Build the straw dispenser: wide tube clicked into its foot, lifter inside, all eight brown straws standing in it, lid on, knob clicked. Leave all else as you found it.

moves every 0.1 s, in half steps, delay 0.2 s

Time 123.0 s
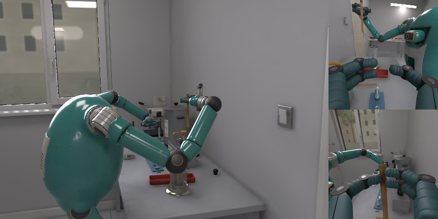C508 R529541605462500592592500538005t500488629i512511630m488511630e513594522 L481590688513501401401500487021t500520629i512482631m488482631e412549727

B479506457
B488503475
hold
hold
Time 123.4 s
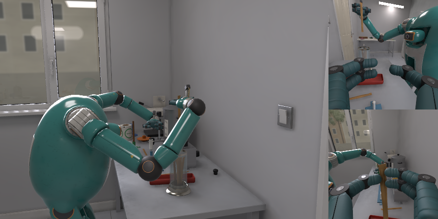C508 R518541585476500597597500524005t500488629i512511630m488511630e488594505 L483590675498501400400500502021t500520629i512482631m488482631e422549723

hold
hold
hold
hold
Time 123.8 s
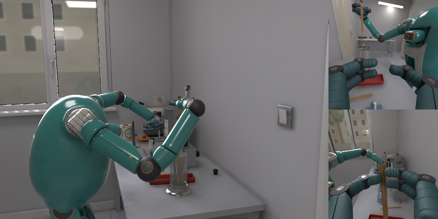C508 R519541585476500597597500524005t500488629i512511630m488511630e486594504 L484590675498501400400500502021t500520629i512482631m488482631e423549723

hold
R500512500 L502498502500496498500
R500526500 L504494506502492494500
R500548500 L508488510504486490500
